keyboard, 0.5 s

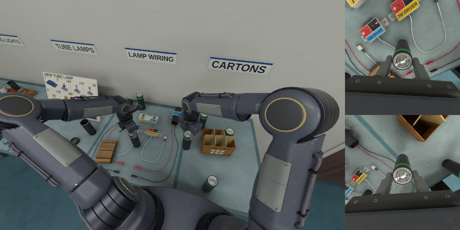R 80 594 376, 0 100 0, 64 0 -77, 48. L -228 656 423, 0 100 0, 64 0 -77, 49. Base. Camera 799, 0 77 64, 100 0 0

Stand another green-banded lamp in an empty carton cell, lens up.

R> d41 r89 w15 x7 L> x6
